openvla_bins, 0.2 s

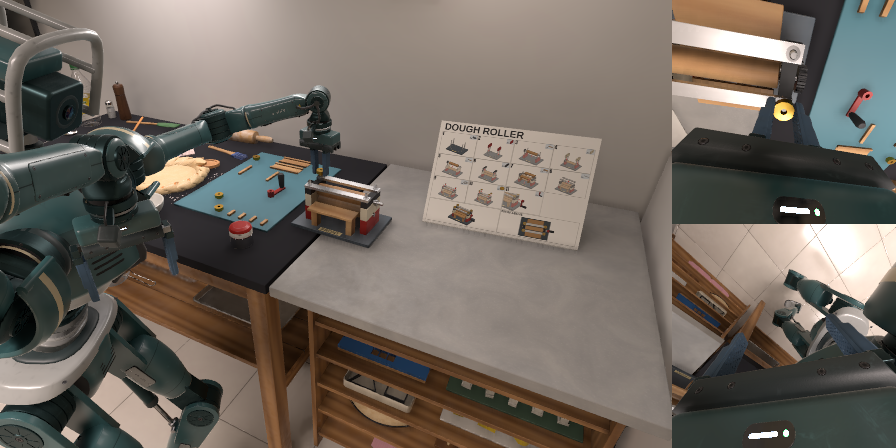R -323 88 695, 0 85 52, -83 29 -48, 110. L -45 -157 1268, 1 85 52, -84 -27 46, 25. Base. Camera 1573, 0 -85 -52

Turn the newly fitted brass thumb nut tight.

128 128 128 128 128 128 255 129 128 128 128 197 171 0 128 128 128
